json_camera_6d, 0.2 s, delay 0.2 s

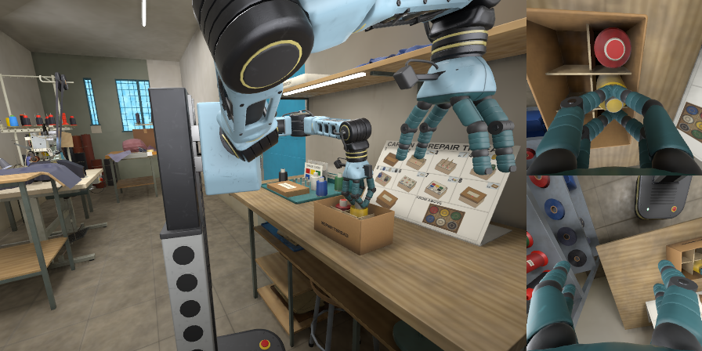R 273 -28 361, 4 98 20, -20 -19 96, 112, tips 19 -66 131, 19 66 131, -19 66 131, -19 -66 131. L 299 82 750, 15 96 24, 88 -24 40, 0, tips 19 3 130, 19 -7 131, -19 -4 130, -19 5 130. Base. Camera 354, -5 -98 -20
{"right": {"position": [0.273, -0.028, 0.361], "rotation": [-0.979, 0.084, -0.188, -0.201, -0.192, 0.960], "gripper": 0.112, "thumb": [0.019, -0.066, 0.131], "index": [0.019, 0.066, 0.131], "middle": [-0.019, 0.066, 0.131], "ring": [-0.019, -0.066, 0.131]}, "left": {"position": [0.299, 0.082, 0.750], "rotation": [-0.441, -0.155, 0.884, 0.885, -0.243, 0.398], "gripper": 0.000, "thumb": [0.019, 0.003, 0.130], "index": [0.019, -0.007, 0.131], "middle": [-0.019, -0.004, 0.130], "ring": [-0.019, 0.005, 0.130]}, "base": [0.000, 0.000, 0.000]}

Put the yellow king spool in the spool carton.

{"right": {"position": [0.273, -0.028, 0.361], "rotation": [-0.979, 0.083, -0.188, -0.201, -0.191, 0.961], "gripper": 0.112, "thumb": [0.019, -0.066, 0.131], "index": [0.019, 0.066, 0.131], "middle": [-0.019, 0.066, 0.131], "ring": [-0.019, -0.066, 0.131]}, "left": {"position": [0.299, 0.097, 0.753], "rotation": [-0.441, -0.152, 0.885, 0.884, -0.243, 0.399], "gripper": 0.000, "thumb": [0.019, -0.021, 0.114], "index": [0.019, 0.028, 0.104], "middle": [-0.019, 0.031, 0.103], "ring": [-0.019, -0.029, 0.103]}, "base": [0.000, 0.000, 0.000]}
